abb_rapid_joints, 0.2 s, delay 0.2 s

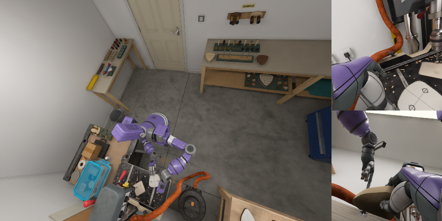R joints 34 -4 -56 95 41 37 -50, 440 196 228, 88 47 4, -4 -2 100, 13, tips 16 34 124, 22 62 125, 4 62 125, -12 62 122. L joints 146 85 -102 119 82 -57 47, 502 304 321, 18 -29 -94, -98 -8 -17, 58, tips 15 3 125, 15 -97 126, 6 -44 74, -10 -40 66. Torso joints 418. Base. Camera 180 548 1553, -30 -31 -90, -30 93 -21
T_ROB_R: MoveAbsJ [34.1,-3.9,-56.1,94.8,40.9,37.3,-50.4], vmax, fine, tool0;
T_ROB_R: g_MoveTo 12.9;
T_ROB_R: Set_thumb [16.0,34.0,123.8];
T_ROB_R: Set_index [22.4,61.7,125.4];
T_ROB_R: Set_middle [4.3,62.0,125.1];
T_ROB_R: Set_ring [-12.1,61.7,121.7];
T_ROB_L: MoveAbsJ [146.1,85.5,-102.1,119.1,81.7,-57.3,47.2], vmax, fine, tool0;
T_ROB_L: g_MoveTo 58.5;
T_ROB_L: Set_thumb [15.1,3.5,124.8];
T_ROB_L: Set_index [15.1,-96.5,125.5];
T_ROB_L: Set_middle [6.4,-43.5,73.9];
T_ROB_L: Set_ring [-9.9,-40.5,65.7];
Set_torso [417.7];
Set_base [0.0,0.0,0.0];

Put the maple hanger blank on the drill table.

T_ROB_R: MoveAbsJ [35.9,0.5,-59.6,94.7,43.7,39.9,-48.1], vmax, fine, tool0;
T_ROB_R: g_MoveTo 0.0;
T_ROB_R: Set_thumb [19.2,66.0,108.8];
T_ROB_R: Set_index [20.0,39.3,115.6];
T_ROB_R: Set_middle [4.6,53.2,121.2];
T_ROB_R: Set_ring [-11.7,56.6,120.0];
T_ROB_L: MoveAbsJ [139.5,91.8,-107.7,118.7,93.0,-43.0,44.5], vmax, fine, tool0;
T_ROB_L: g_MoveTo 57.3;
T_ROB_L: Set_thumb [15.2,2.2,124.6];
T_ROB_L: Set_index [15.0,-95.5,125.1];
T_ROB_L: Set_middle [6.2,-43.6,73.9];
T_ROB_L: Set_ring [-9.9,-40.3,65.6];
Set_base [-0.1,0.0,0.0];
